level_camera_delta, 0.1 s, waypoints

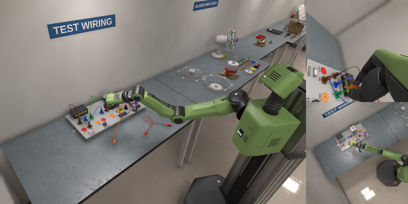R -196 773 929, -38 86 34, -92 -33 -20, 0, tips 17 36 124, 16 58 125, 7 45 63, -10 43 56. Base. Camera 957, 5 61 79, 100 -9 0

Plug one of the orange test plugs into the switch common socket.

R498522554520497494499t501515495i503485494m500500500r500499501 B500500500
